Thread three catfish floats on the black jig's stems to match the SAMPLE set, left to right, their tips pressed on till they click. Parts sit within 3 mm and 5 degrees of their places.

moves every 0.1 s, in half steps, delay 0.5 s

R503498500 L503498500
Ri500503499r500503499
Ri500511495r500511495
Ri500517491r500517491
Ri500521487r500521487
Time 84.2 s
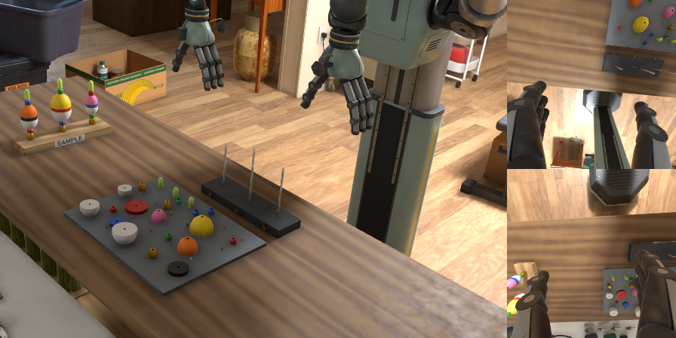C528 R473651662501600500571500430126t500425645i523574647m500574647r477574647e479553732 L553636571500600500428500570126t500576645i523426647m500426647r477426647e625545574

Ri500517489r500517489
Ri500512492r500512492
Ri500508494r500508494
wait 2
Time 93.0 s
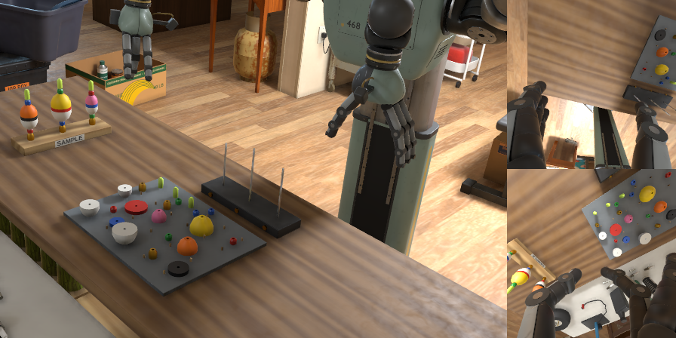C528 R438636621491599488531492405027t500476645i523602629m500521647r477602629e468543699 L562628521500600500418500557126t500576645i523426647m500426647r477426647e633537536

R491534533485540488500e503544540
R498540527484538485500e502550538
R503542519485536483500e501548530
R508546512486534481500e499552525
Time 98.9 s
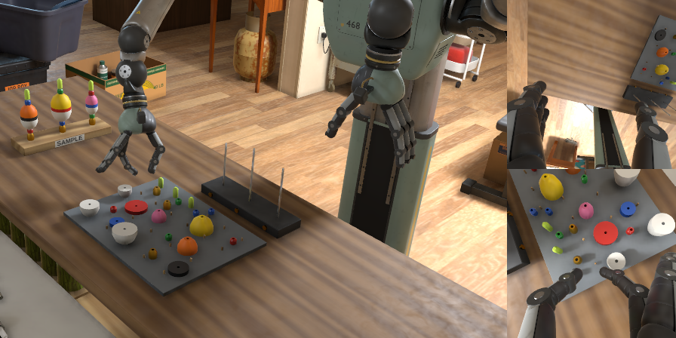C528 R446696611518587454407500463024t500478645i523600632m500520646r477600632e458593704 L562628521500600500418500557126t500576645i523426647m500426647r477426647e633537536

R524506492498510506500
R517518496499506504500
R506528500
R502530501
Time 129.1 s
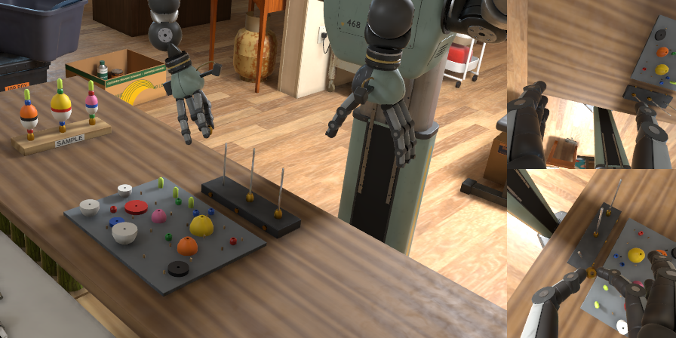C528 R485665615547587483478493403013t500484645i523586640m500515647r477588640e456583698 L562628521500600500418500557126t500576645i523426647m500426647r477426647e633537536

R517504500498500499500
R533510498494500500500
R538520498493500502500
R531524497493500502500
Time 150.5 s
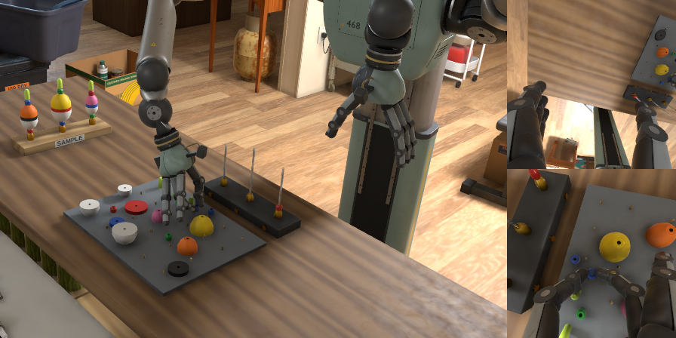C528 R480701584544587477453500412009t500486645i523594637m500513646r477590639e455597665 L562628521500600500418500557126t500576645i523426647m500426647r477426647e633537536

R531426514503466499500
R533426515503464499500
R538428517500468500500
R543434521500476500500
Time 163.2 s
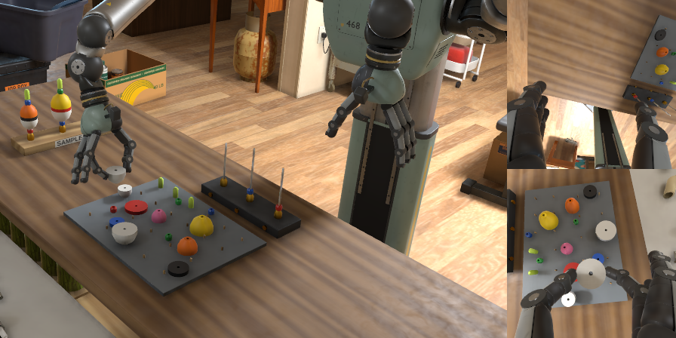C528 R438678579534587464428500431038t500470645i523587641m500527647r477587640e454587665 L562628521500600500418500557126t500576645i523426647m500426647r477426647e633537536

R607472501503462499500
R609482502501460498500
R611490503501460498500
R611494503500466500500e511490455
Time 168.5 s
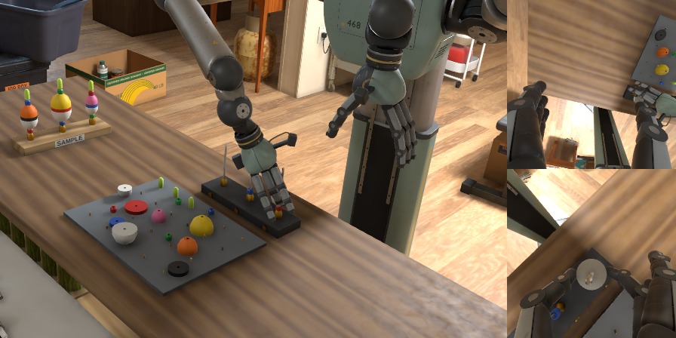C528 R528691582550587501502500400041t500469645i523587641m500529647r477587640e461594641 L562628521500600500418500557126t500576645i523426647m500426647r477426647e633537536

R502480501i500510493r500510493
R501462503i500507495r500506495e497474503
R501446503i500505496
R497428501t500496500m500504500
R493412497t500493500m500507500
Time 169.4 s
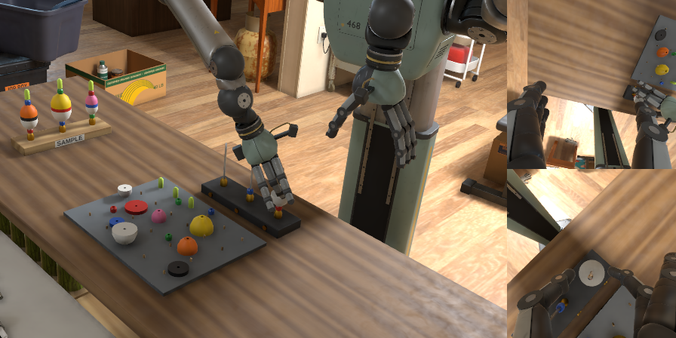C528 R528684582550587500501500400049t500466645i523602630m500532647r477601631e460589642 L562628521500600500418500557126t500576645i523426647m500426647r477426647e633537536

R403500468500522500500r500502498e495498513
R402506470500530500500
R402508470500534500500
R407512469500534500500
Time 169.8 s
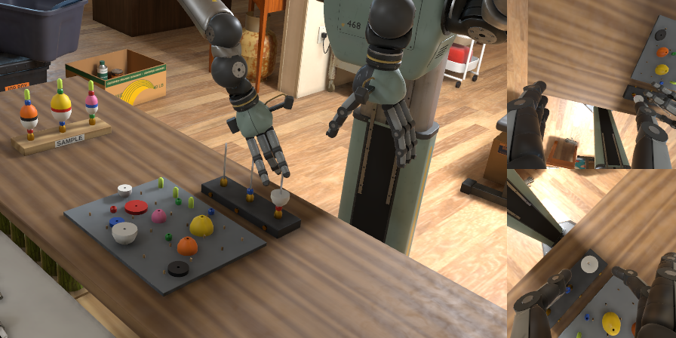C528 R522667580550587500501500400061t500460645i523600631m500539647r477602630e459580646 L562628521500600500418500557126t500576645i523426647m500426647r477426647e633537536

R407514469499534502500
R407518469499534502500
R407524469499536502500
R410530471499536502500e504516484
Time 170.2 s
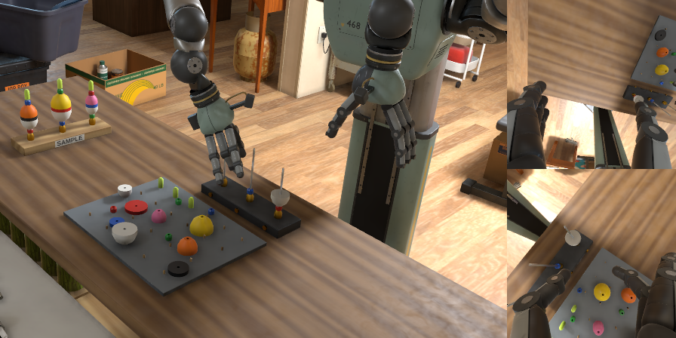C528 R503666573550587494487500401062t500459645i523600631m500539647r477601631e458578650 L562628521500600500418500557126t500576645i523426647m500426647r477426647e633537536

R412536472499534502500e507522477 Le494502500
R413540470499534502500e509532471
R420546475502532501500e516540465
R427542473499528502500e516534459
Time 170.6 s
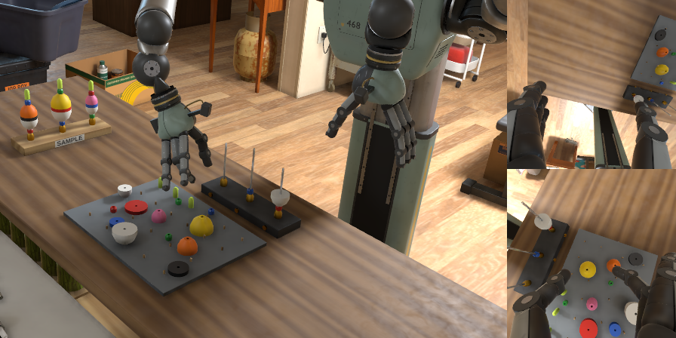C528 R482669566547586481463500407062t500459645i523600631m500539647r477601631e457582651 L562628521500600500418500557126t500576645i523426647m500426647r477426647e633537536

R441548481499520502500
R458544486499512502500
R477538493499506502500
R493526497
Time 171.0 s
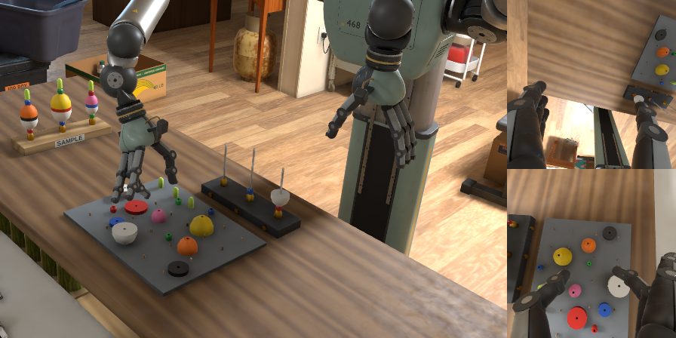C528 R462676559540586470440501420062t500459645i523600631m500539647r477601631e458588648 L562629521500600500418500557126t500576645i523426647m500426647r477426647e633537536

R499514502
R502504501
hold
hold
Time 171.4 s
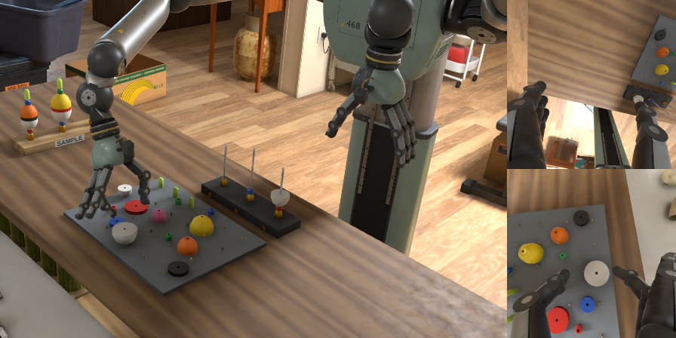C528 R446687553534587464426501433062t500459645i523600631m500539647r477601631e462595639 L562628521500600500418500557126t500576645i523426647m500426647r477426647e633537536

hold
hold
hold
R505496504
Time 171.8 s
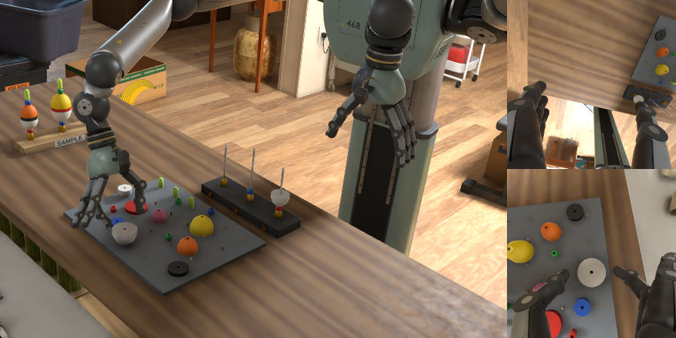C528 R444692552534587463425500433062t500459645i523600631m500539647r477601631e464598637 L562628521500600500418500557126t500576645i523426647m500426647r477426647e633537536

hold
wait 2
R500488504
R497476507
R490460513
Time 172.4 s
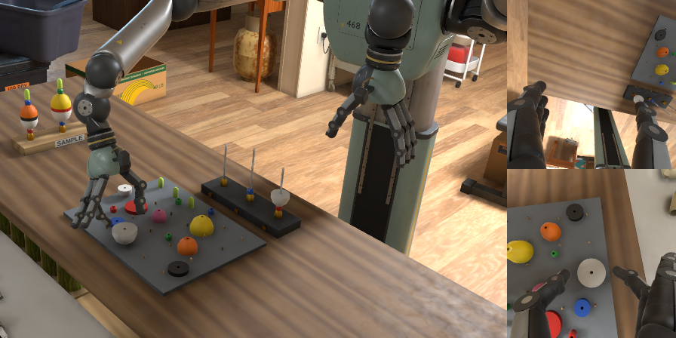C528 R444692552534587463426500433062t500459645i523600631m500539647r477601631e463598637 L562628521500600500418500557126t500576645i523426647m500426647r477426647e633537536

R488450519
R484436524
R482432525
R485438522
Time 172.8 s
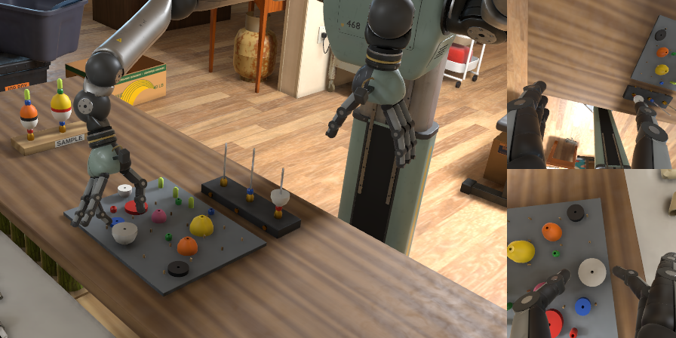C528 R444691553534587463426500433062t500459645i523600631m500539647r477601631e463597638 L562628521500600500418500557126t500576645i523426647m500426647r477426647e633537536

R491450518
R494466510
R497478507
R500490504
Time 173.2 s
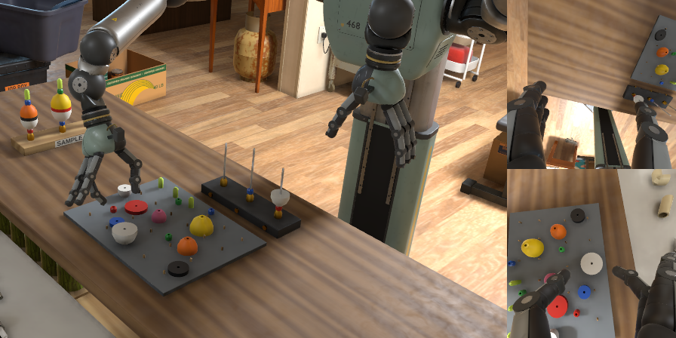C528 R440679557533587463425500433062t500459645i523600631m500539647r477601631e460591643 L562628521500600500418500557126t500576645i523426647m500426647r477426647e633537536

hold
R504498501
hold
hold
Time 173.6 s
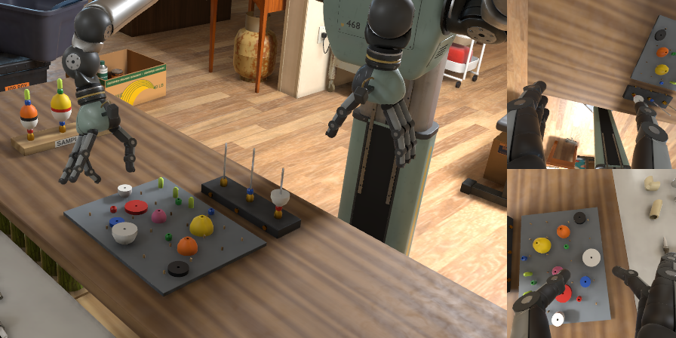C528 R438669560533587463425500433062t500459645i523600631m500539647r477601631e459585647 L562628521500600500418500557126t500576645i523426647m500426647r477426647e633537536

R510500496
R518506488e506498485
R523524481e508512475
R523542481e511528472
R522562483
R519572484
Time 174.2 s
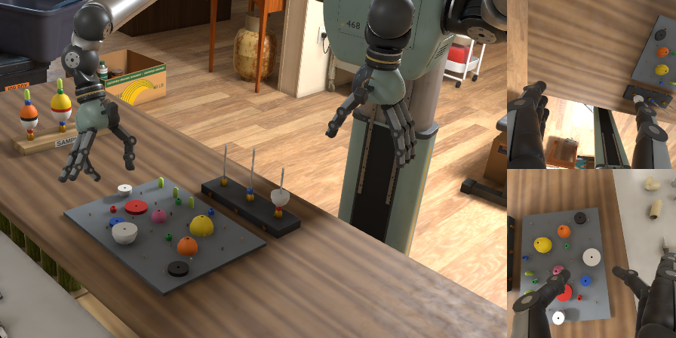C528 R438669560534587463426500433062t500459645i523600631m500539647r477601631e458585647 L562628521500600500418500557126t500576645i523426647m500426647r477426647e633537536

R515564489
R511552494
R508532497
R507520498
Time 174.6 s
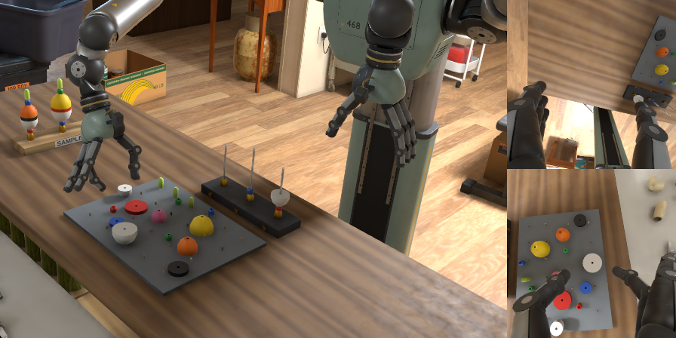C528 R441674556534587463426500433062t500459645i523600631m500539647r477601631e460587644 L562628521500600500418500557126t500576645i523426647m500426647r477426647e633537536

hold
R503500503
hold
hold
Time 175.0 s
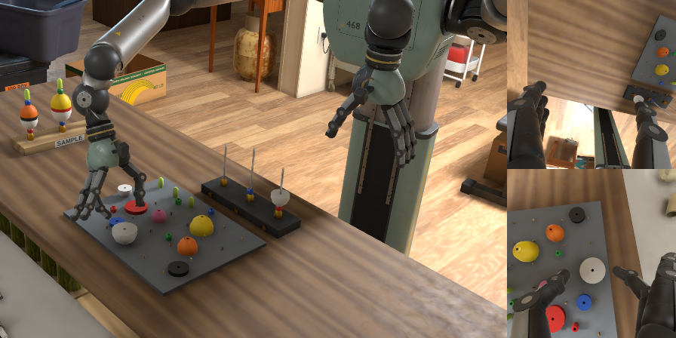C528 R444688553534587463426501433062t500459645i523600631m500539647r477601631e462596639 L562628521500600500418500557126t500576645i523426647m500426647r477426647e633537536

R500488504
R496476509
R490460513
R488450519
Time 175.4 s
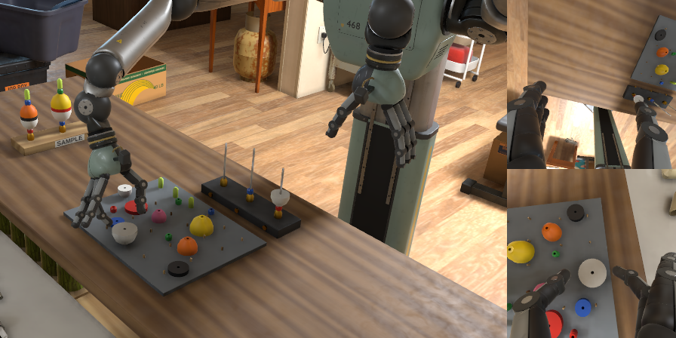C528 R444691552534587463426500433062t500459645i523600631m500539647r477601631e463598638 L562628521500600500418500557126t500576645i523426647m500426647r477426647e633537536

R485438522
R482432523
R486438520
R491450518e497466507
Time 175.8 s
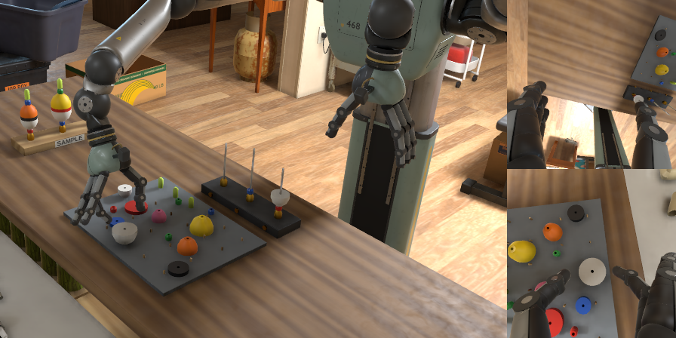C528 R444689553533587463426500433062t500459645i523600631m500539647r477601631e462596639 L562628521500600500418500557126t500576645i523426647m500426647r477426647e633537536

R493466512e500476500
R497478507
hold
hold
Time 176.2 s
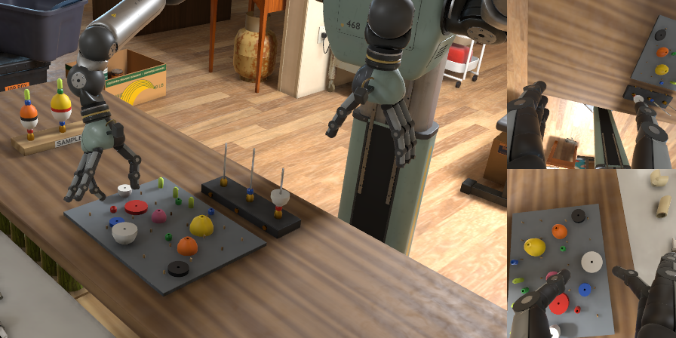C528 R440677557533587463425500433062t500459645i523600631m500539647r477601631e459589644 L562628521500600500418500557126t500576645i523426647m500426647r477426647e633537536

hold
R510500496
R518506488
R521524480
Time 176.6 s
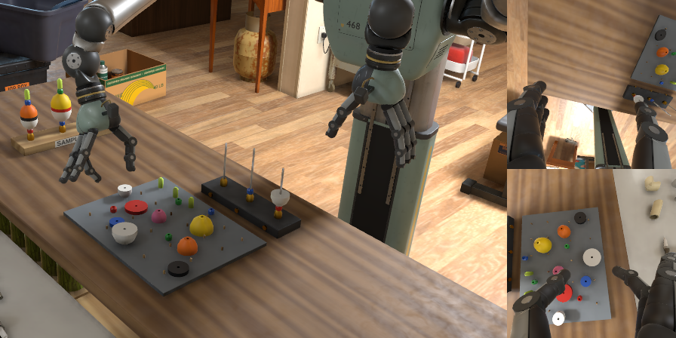C528 R438669560533587463425500433062t500459645i523600631m500539647r477601631e458584647 L562628521500600500418500557126t500576645i523426647m500426647r477426647e633537536

R521544480
R523562481
R519572484
R515566489
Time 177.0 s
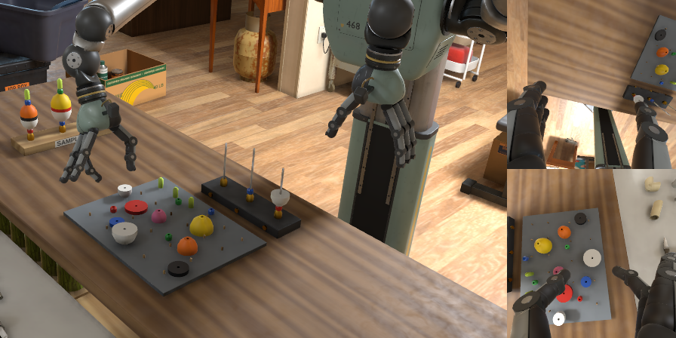C528 R439669559534586463426500433062t500459645i523600631m500539647r477601631e458584647 L562628521500600500418500557126t500576645i523426647m500426647r477426647e633537536

R511550494
R510532497
R507518498
R504506501
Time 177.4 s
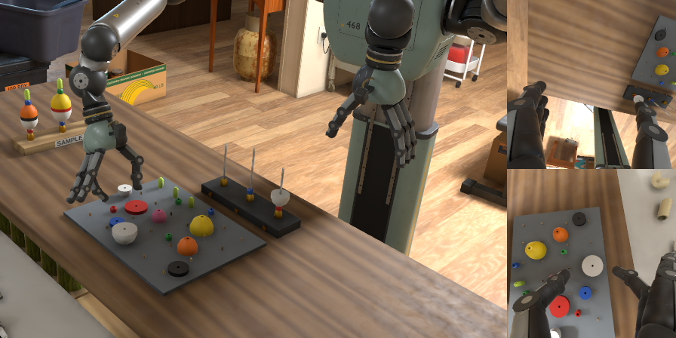C528 R442678555534587463426501433062t500459645i523600631m500539647r477601631e460589642 L562628521500600500418500557126t500576645i523426647m500426647r477426647e633537536

R503502503
hold
hold
R500488504
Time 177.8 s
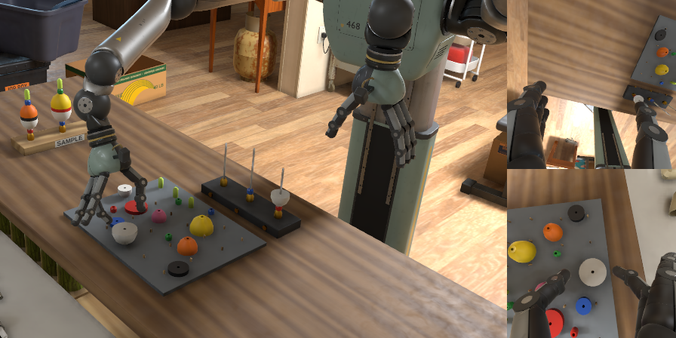C528 R444690553534587463426501433062t500459645i523600631m500539647r477601631e463597638 L562628521500600500418500557126t500576645i523426647m500426647r477426647e633537536

R496476509
R492460514
R489448517
R485436522e490460515
R482432523e492456516
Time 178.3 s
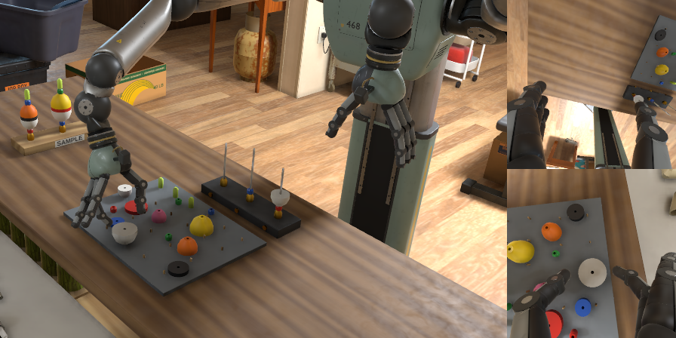C528 R444691553534587463426500433062t500459645i523600631m500539647r477601631e463598638 L562628521500600500418500557126t500576645i523426647m500426647r477426647e633537536

R483440521
R489452517
R493466512
R497478507
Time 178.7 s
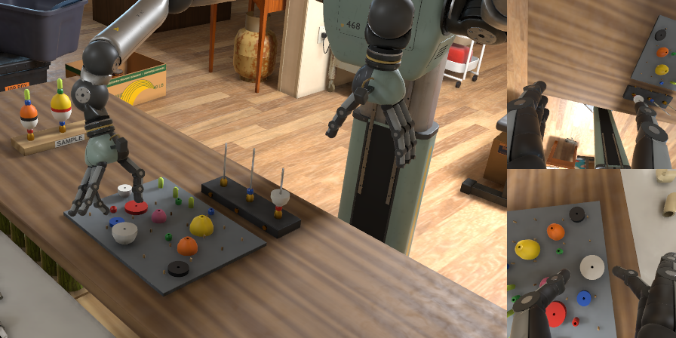C528 R442684555533587463425500433062t500459645i523600631m500539647r477601631e461593642 L562628521500600500418500557126t500576645i523426647m500426647r477426647e633537536

R500488504
hold
hold
hold
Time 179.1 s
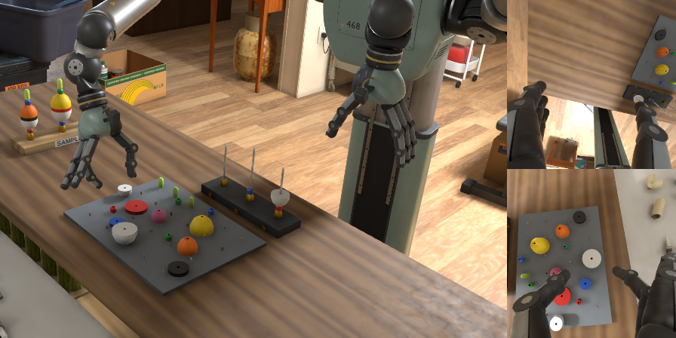C528 R438672559533587463425500433062t500459645i523600631m500539647r477601631e459585647 L562628521500600500418500557126t500576645i523426647m500426647r477426647e633537536

R511502494
R519506486
R523524481
R523544481
R522562483
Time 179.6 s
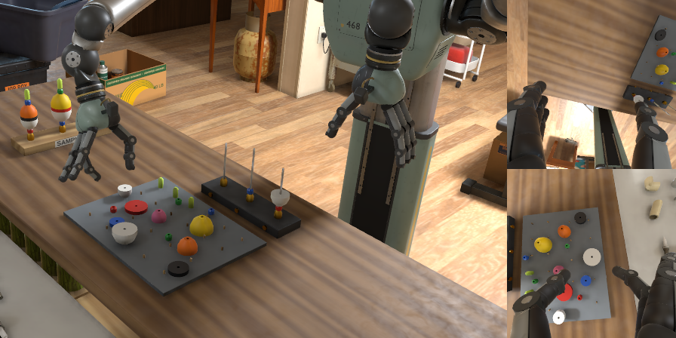C528 R438669560534587463426500433062t500459645i523600631m500539647r477601631e458584647 L562628521500600500418500557126t500576645i523426647m500426647r477426647e633537536

R519570486
R515564489
R512550492
R508534497
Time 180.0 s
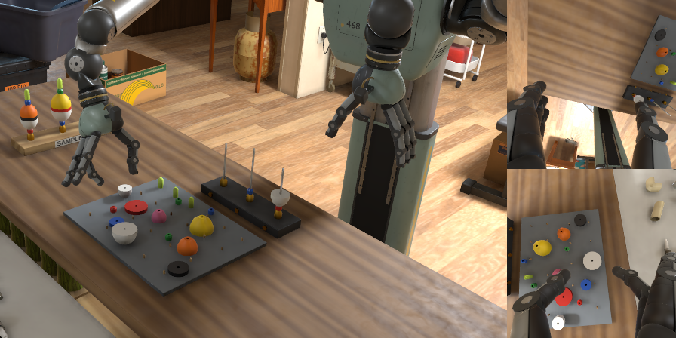C528 R440672557534587463426500433062t500459645i523600631m500539647r477601631e459586645 L562628521500600500418500557126t500576645i523426647m500426647r477426647e633537536

R507520498
hold
hold
hold
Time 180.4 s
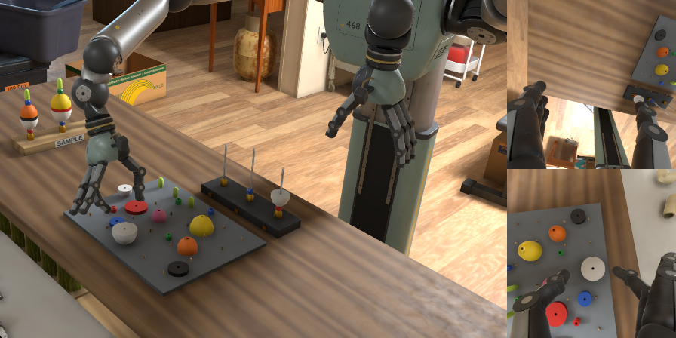C528 R443684554534587463426501433062t500459645i523600631m500539647r477601631e462594640 L562628521500600500418500557126t500576645i523426647m500426647r477426647e633537536

R500488506
R496476509
R492462514
R489448517e489466511
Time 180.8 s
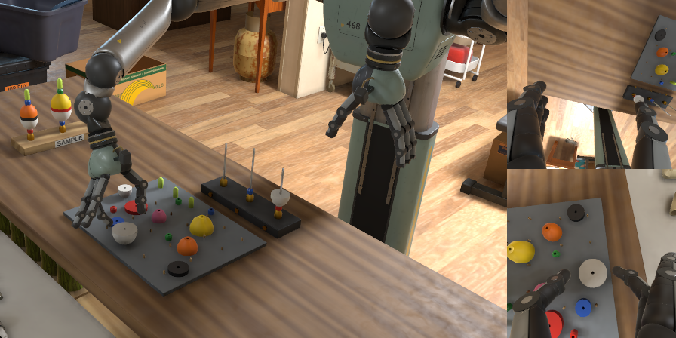C528 R445691553534587463426500433062t500459645i523600631m500539647r477601631e463598638 L562628521500600500418500557126t500576645i523426647m500426647r477426647e633537536

R485436522
R482432525
R485440522
R489450517
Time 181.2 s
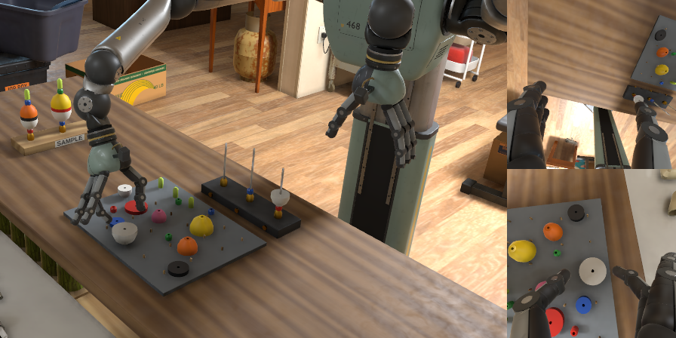C528 R444689553533587463426500433062t500459645i523600631m500539647r477601631e462597639 L562628521500600500418500557126t500576645i523426647m500426647r477426647e633537536

R493466512
R497480507
R500488504
hold
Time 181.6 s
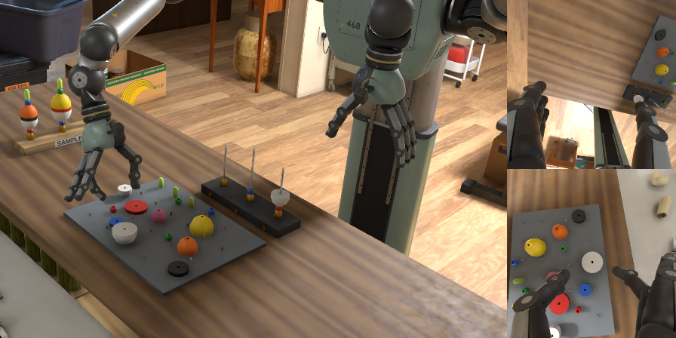C528 R440677558533587463425500433062t500459645i523600631m500539647r477601631e459588645 L562628521500600500418500557126t500576645i523426647m500426647r477426647e633537536

hold
hold
R509502493
R517508485
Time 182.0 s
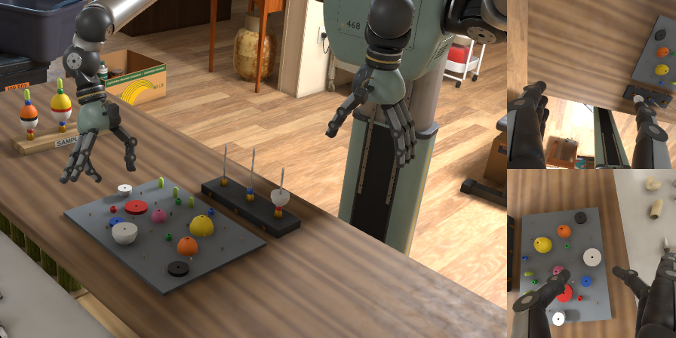C528 R438669560533587463426500433062t500459645i523600631m500539647r477601631e458584647 L562628521500600500418500557126t500576645i523426647m500426647r477426647e633537536

R523524481
R523542481
R522562483
R517570483
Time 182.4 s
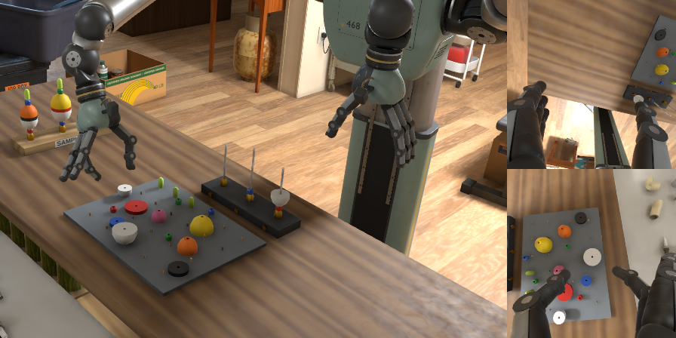C528 R438669560534587463425500433062t500459645i523600631m500539647r477601631e458584647 L562628521500600500418500557126t500576645i523426647m500426647r477426647e633537536

R515564489
R511550494
R508534497
R507518498
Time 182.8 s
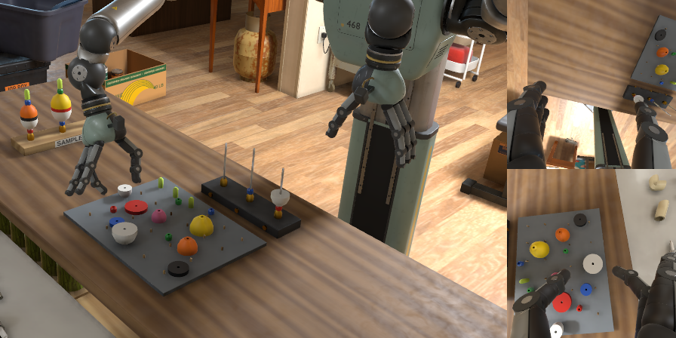C528 R442676556534587463426500433062t500459645i523600631m500539647r477601631e460588644 L562628521500600500418500557126t500576645i523426647m500426647r477426647e633537536

R504506501
hold
R504498501
R504498501e503496493
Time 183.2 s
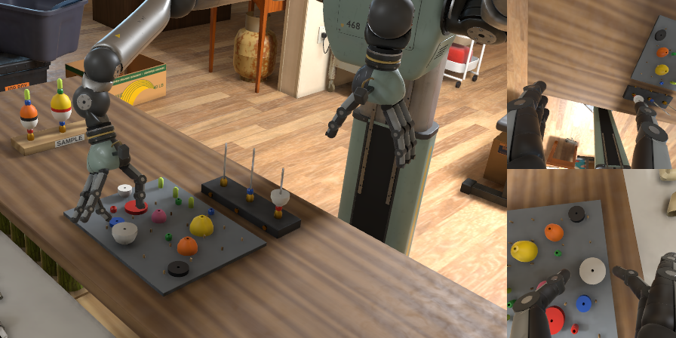C528 R444690553534587463426501433062t500459645i523600631m500539647r477601631e463596639 L562628521500600500418500557126t500576645i523426647m500426647r477426647e633537536

hold
hold
R500488506
R496476509
